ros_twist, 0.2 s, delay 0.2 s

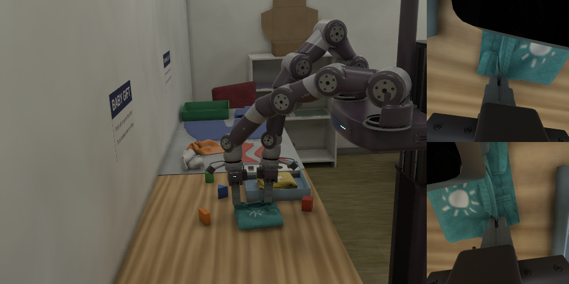R 381 -73 56, 10 14 -99, 4 -99 -13, 3. L 497 -64 57, -4 10 -99, -6 99 10, 4. Base. Camera 528 1400 734, 3 -96 -29, -100 -1 -5

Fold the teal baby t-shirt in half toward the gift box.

right_twist: {linear: {x: 0.013, y: 0.004, z: 0.028}, angular: {x: 0.00, y: -0.01, z: 0.05}}
right_gripper: {position: 0.006}
left_twist: {linear: {x: 0.011, y: 0.018, z: 0.029}, angular: {x: -0.01, y: 0.03, z: 0.04}}
left_gripper: {position: 0.006}
cmd_vel: {linear: {x: 0.000, y: 0.000}, angular: {z: 0.00}}
